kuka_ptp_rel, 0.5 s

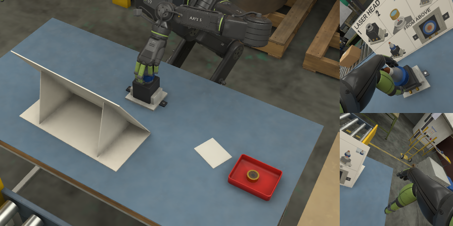R joints 119 28 -78 65 -99 95 -144, 581 -178 1192, 0 0 -100, 100 0 0, 96, tips 15 -12 123, 21 106 124, 4 106 125, -13 107 122, -28 104 102. L joints 134 64 -115 137 76 -84 87, 389 245 978, 0 -1 -100, -96 -27 0, 63, tips 15 -7 125, 24 -86 126, 6 -86 125, -10 -41 66, -21 -39 60. Torso joints 319. Base. Camera 1202 1122 2069, -50 -46 -73, -70 71 2

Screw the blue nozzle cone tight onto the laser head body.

R: PTP_REL {A1 0.04, A2 0.08, A3 0.02, A4 0.20, A5 0.02, A6 0.05, A7 0.11}
L: PTP_REL {A1 -0.25, A2 -22.85, A3 -5.33, A4 -14.30, A5 21.72, A6 -18.40, A7 55.88}
L: GRIP(63.7)
